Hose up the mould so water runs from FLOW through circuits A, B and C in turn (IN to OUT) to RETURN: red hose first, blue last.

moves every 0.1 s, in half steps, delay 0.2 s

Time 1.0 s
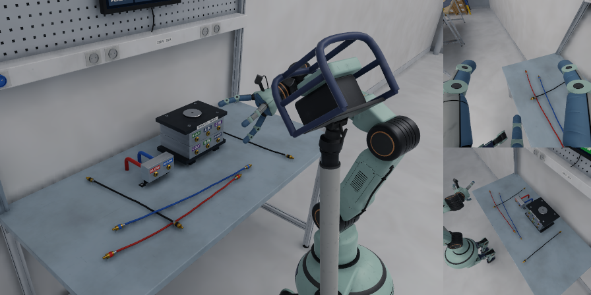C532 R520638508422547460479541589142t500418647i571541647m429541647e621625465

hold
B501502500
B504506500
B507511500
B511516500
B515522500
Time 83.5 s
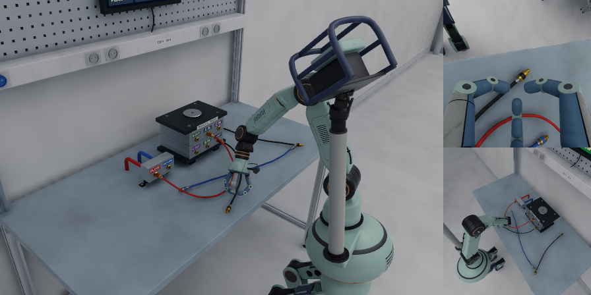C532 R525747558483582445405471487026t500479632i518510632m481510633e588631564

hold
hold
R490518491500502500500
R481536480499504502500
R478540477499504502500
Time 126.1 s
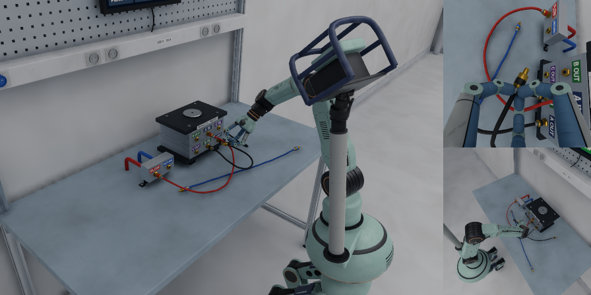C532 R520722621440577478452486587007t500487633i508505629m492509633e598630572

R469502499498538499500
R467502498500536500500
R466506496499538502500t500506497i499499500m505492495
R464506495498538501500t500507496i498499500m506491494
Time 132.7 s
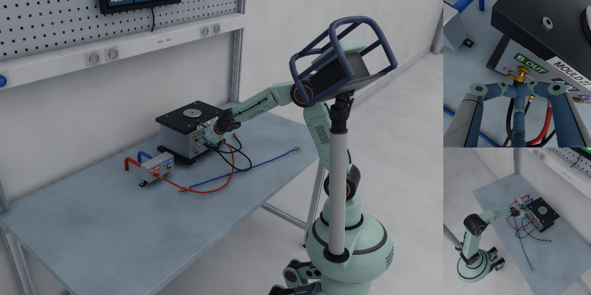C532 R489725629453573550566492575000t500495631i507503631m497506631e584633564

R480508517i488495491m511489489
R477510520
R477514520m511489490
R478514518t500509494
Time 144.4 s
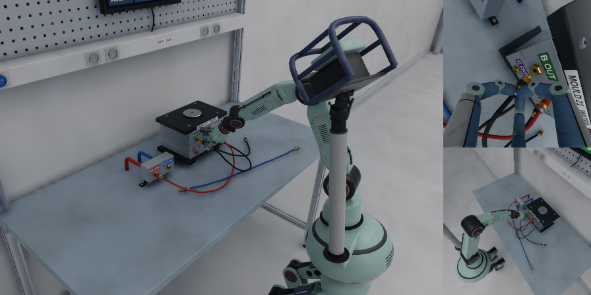C532 R493725626449576541525467591005t500489634i507504628m492510635e589630563

R497506510
R497506510
R497506510
R496504507
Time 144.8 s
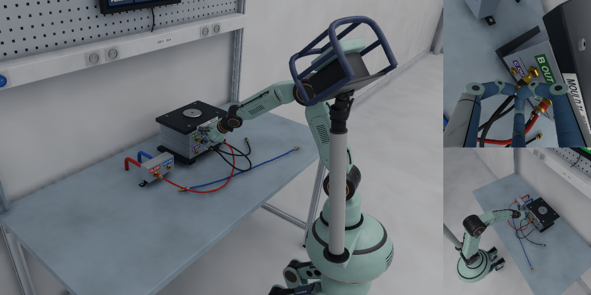C532 R492726628449576541525467591005t500489634i507504628m492510635e587632565

R494500505
Rt500508495i500500501
Ri499499500m509489491
Rt500509494i498499499m510489490
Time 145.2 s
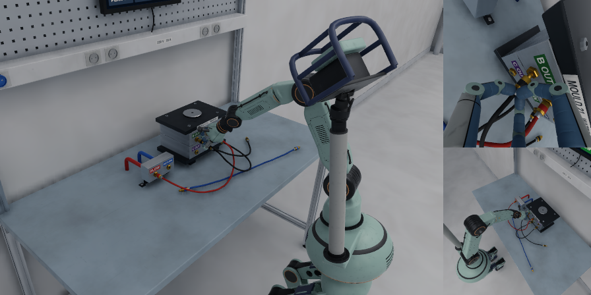C532 R491727629449576541524467591004t500489634i506504628m492510635e586632566

hold
Rt500511493i497498499m512488489
R492496506501500502500t500513492i495497497m515486486
R486494506503500503500t500513491i495497496m515486485
R481492509503502505500i495497496
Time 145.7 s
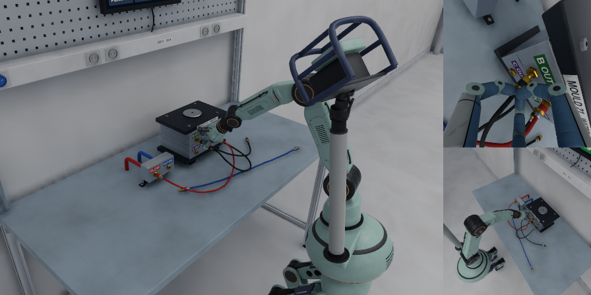C532 R491727629449576541524467591003t500489633i505503627m493510635e586632566

R476494511503502505500m515485485
R473496515t500514491
R467498519
R464500523
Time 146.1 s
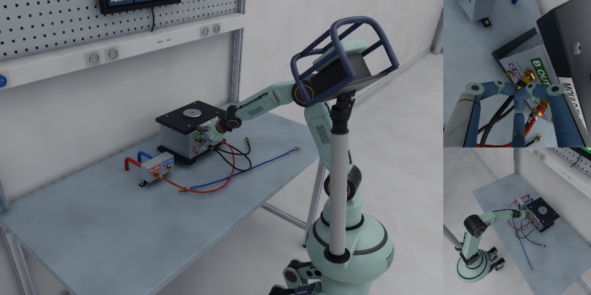C532 R490725629448574543526466590002t500488633i502502626m491509635e585633566

R460500528
R465504525
R475506522i500500501
R483506514
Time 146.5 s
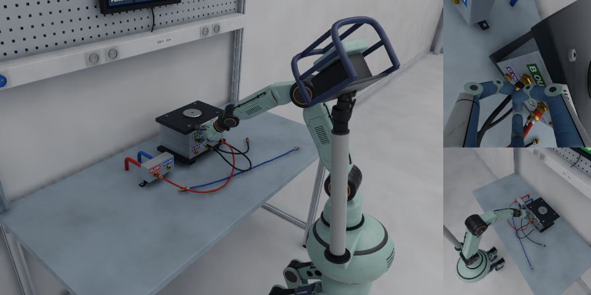C532 R487725630448574543526466590003t500487634i500500624m488508634e584634567

R494504507
R502502499
R510502495
R507500496
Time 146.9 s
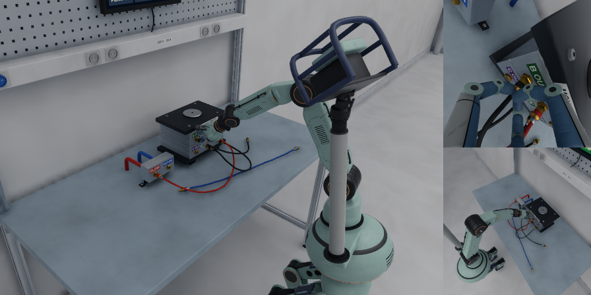C532 R488725629447574543526466590001t500488634i500500624m489509635e584633566

Rt500514490i500498499m518485484
hold
hold
Rt500512490i501499500m516487485
R503500497t500503494i508503504m506493491
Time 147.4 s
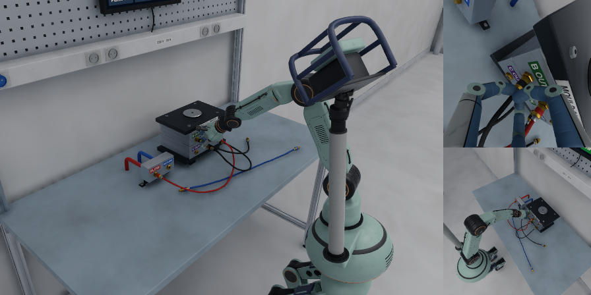C532 R489725629447573543526466590000t500490635i499501624m492510635e586632565

Rt500493497i516508507m495500496
Rt500489499i518509508m490502497
Rt500489501m489502499
Rt500494501m492501501
Rt500499500m497500501
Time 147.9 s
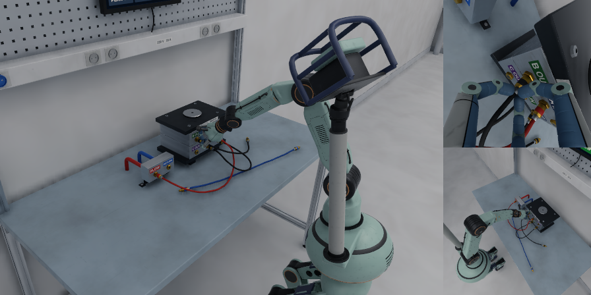C532 R489725629447573543526466590013t500484632i512507630m489509632e586632565

hold
R502500499
R505498497
R513486491
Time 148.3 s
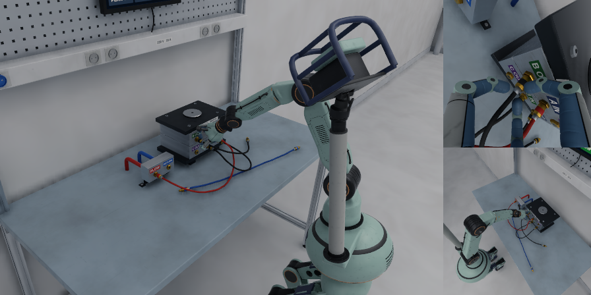C532 R489725628447573543526466590026t500479633i518511632m481511633e586632565

R525470485502500501500
R546458493504504499500
R568458516502512499500
R577470544501520498500
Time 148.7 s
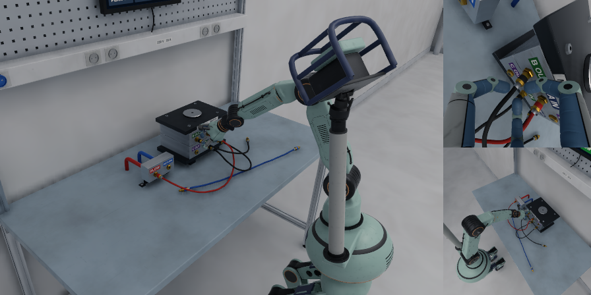C532 R492722627447573543526466590026t500479633i518511632m482511633e589630563

R573488564499526498500
R569500575497530497500
R567512576497532497500
R567520576497532497500
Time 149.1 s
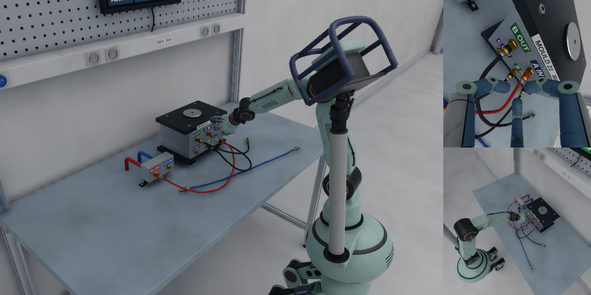C532 R507715635454573550537465586026t500479633i518511632m482511633e598626560

R567528575494530498500
R566534574494530498500
R562538571494530498500
R560540570494530498500
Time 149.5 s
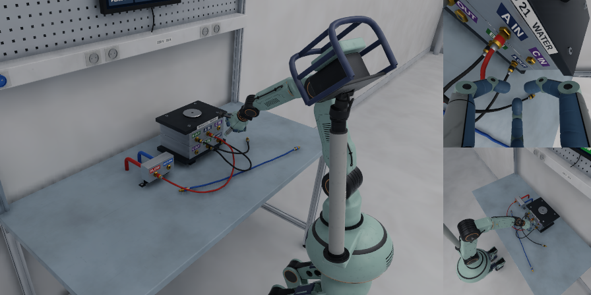C532 R522720651467576556555467576026t500479633i518511632m482511633e597628564

R562542571494530498500
R558544570494530498500
R553548568494530498500
R546550564495526496500
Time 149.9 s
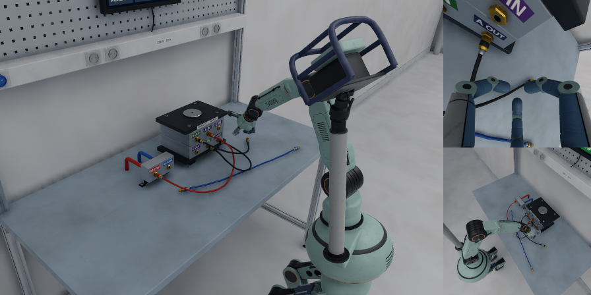C532 R537729667481579558571470564026t500479633i518511632m482511633e593632573

R535548558497524497500
R523546549498520499500
R509542538500514500500
R503530524
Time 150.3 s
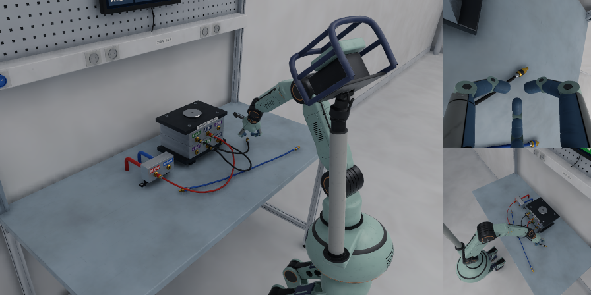C532 R547739681494582557582471549026t500479633i518511632m482511633e589639585

R501514511501502498500
hold
hold
hold
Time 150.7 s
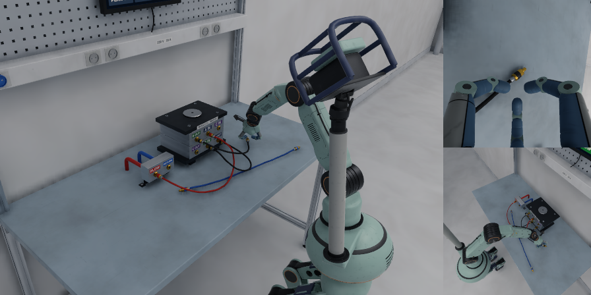C532 R548746687498582557585471544026t500479633i518511632m482511633e586644590

R500520508499504502500
R499538518499506502500
R498542522500506500500
R498536520500504500500
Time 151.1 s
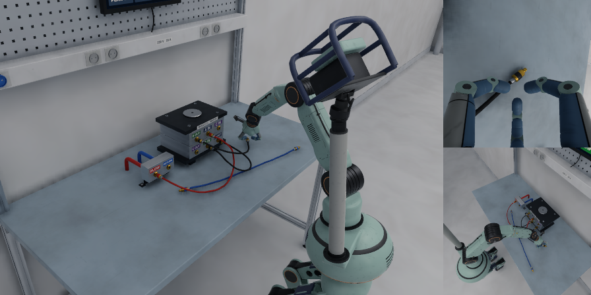C532 R548749688499582557586472542026t500479633i518511632m482511633e586645591

R499530516500502500500
R500522513t500506500i496498500m505497500
R500514508
Rt500505500i496497500m505497499
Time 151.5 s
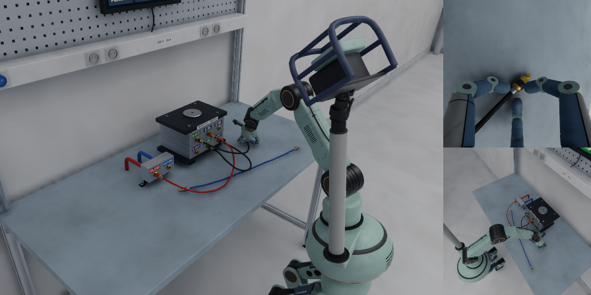C532 R548756692500582557587472540026t500479633i518511632m482511633e583651597

R500504500t500504500i500500501m505497499
R500506500t500504500i501500500m505497500
Rt500504500
R500506500t500500499i498498499m501499499
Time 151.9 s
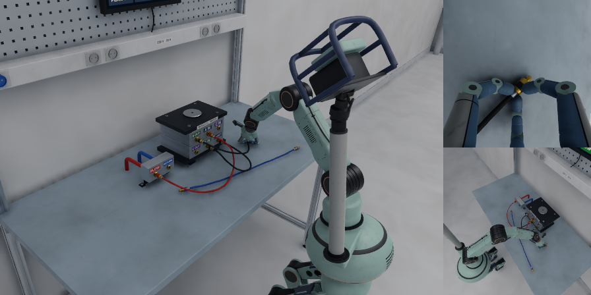C532 R548757693500582557587472540015t500486633i516509632m488507633e583653598

Rt500502497i494496497m503497496
R500504500501500498500
R500500500
R500496500i497498500
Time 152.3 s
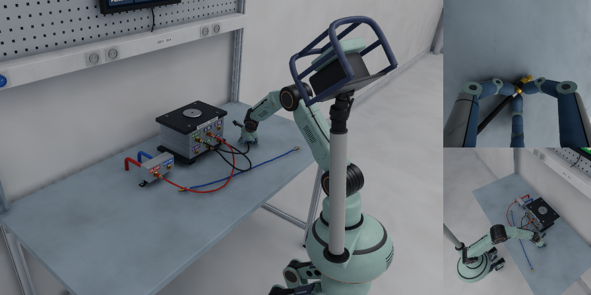C532 R548757693500582557587472540014t500486632i515509631m489507632e583653598

R500482500
R500466500i499500501m504496497
R500450500i499499500m503496498
R500444500t500502499i499500500
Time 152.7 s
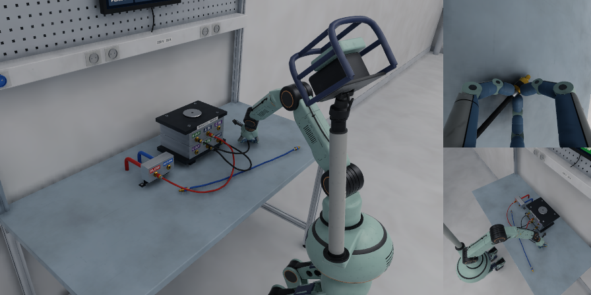C532 R548755693501582558587471540011t500486632i512507631m489507632e583652597

R500462500i498499499
Rt500504498m504496497
Ri497498498m505496496
Rt500505497m506495495
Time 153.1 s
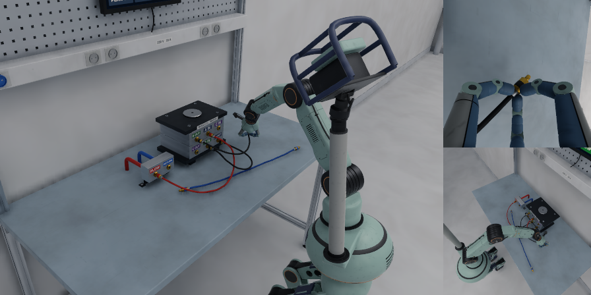C532 R548746693501582558587471540011t500486632i512507631m489507632e585648594

R499498496499500502500i497498498
R495486475496492505500i498499499
R491472453493484508500m506494495
R491462439496476507500m506494494
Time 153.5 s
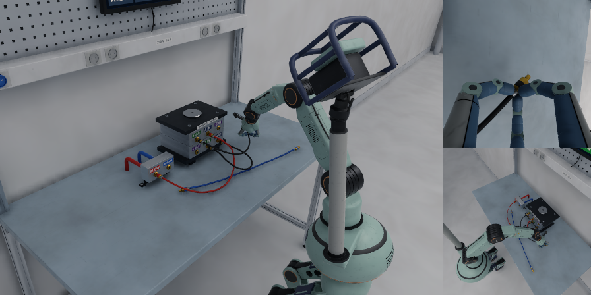C532 R548746692500582557587472541009t500486632i510506629m489507632e585648594

R489462432500468506500
R489464432503466505500
R489464432505466504500
R488464430506468500500
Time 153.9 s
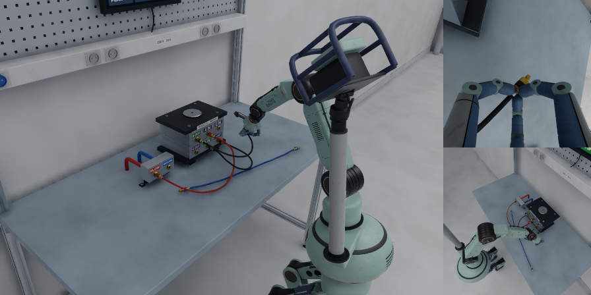C532 R545738679484582555578477558009t500486633i510506629m489507632e591638584

R486464429507468498500i500500501m506493494
R484462428507466496500
R481462430507466496500
R475464432507468496500
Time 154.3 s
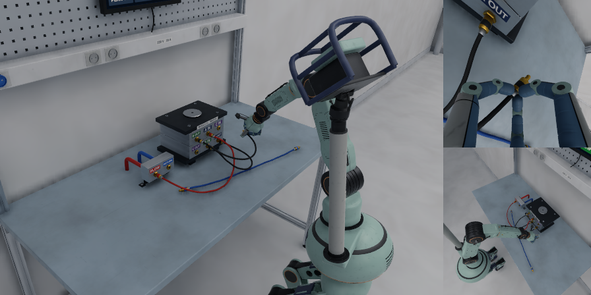C532 R542730663471579554562473574009t500486633i510505629m489507632e597630572

R465468442507466496500
R449484468506466495500
R438500498503470497500
R439508517501474498500
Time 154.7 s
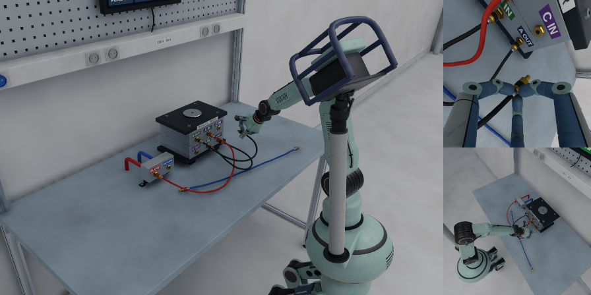C532 R536723650461577550541466585009t500486633i510505629m489507632e603625561

R447508524500478500500
R460506521498486506500t500506496m506492494
R470504516497492510500
R483502509498496508500
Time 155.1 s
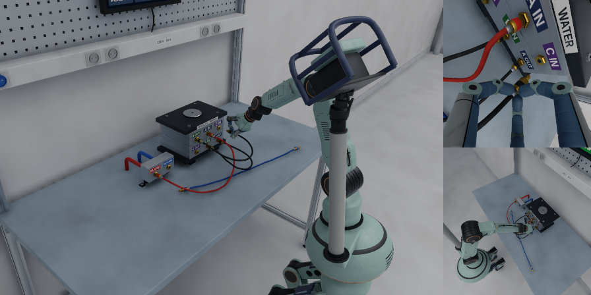C532 R524724653453577543525465590009t500486633i510505629m489507632e598628567

hold
Ri501501502
hold
hold
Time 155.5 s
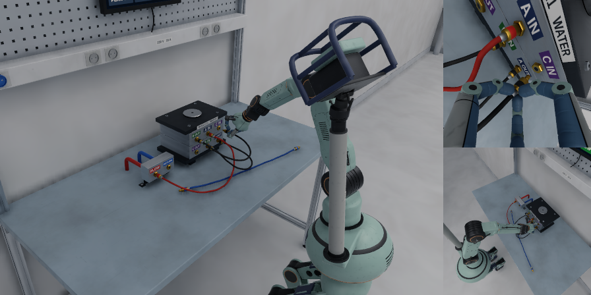C532 R520725655449576541524467591009t500486633i510505629m489507632e596630571

hold
R490496505
R479492513
R479492513
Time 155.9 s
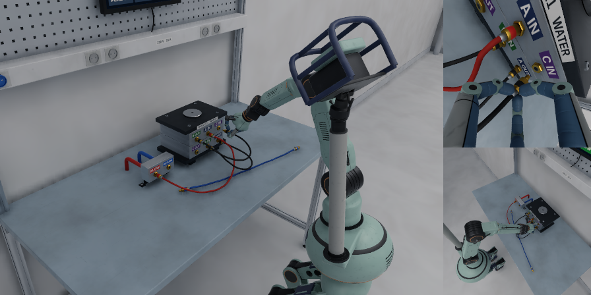C532 R520725655449576541525467591010t500486633i511506630m489507632e596630571

R485494508
R492500506
R496504507
R498508508
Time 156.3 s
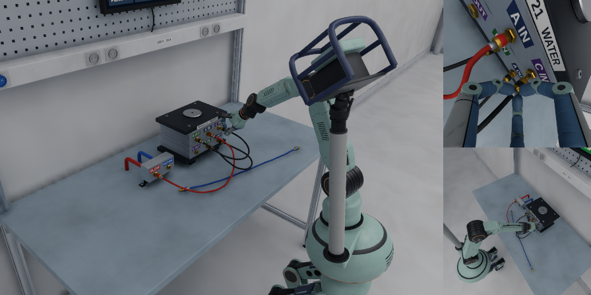C532 R516723657449576541525467591010t500486633i511506630m489507632e594631572

R498508508
R496504507
R494498505
hold
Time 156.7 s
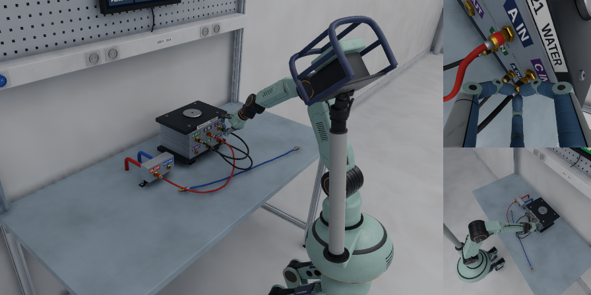C532 R516725659449576541525467591010t500486633i511506630m489507633e593632574

hold
hold
Rt500505496i499499499
hold
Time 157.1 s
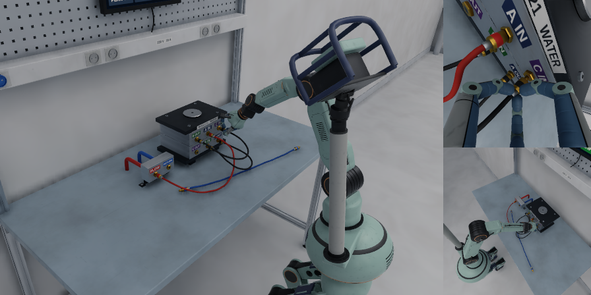C532 R515724659449576541524467591010t500486633i511506631m489507633e593633574

R497500503501500502500t500509494i495496497m509490491
R491502508t500511493i493495495m512489488
R486502511503500503500m512489488
R484502512503500503500t500511492i496497498m513488487
R481502515t500511493i496499497m513489488
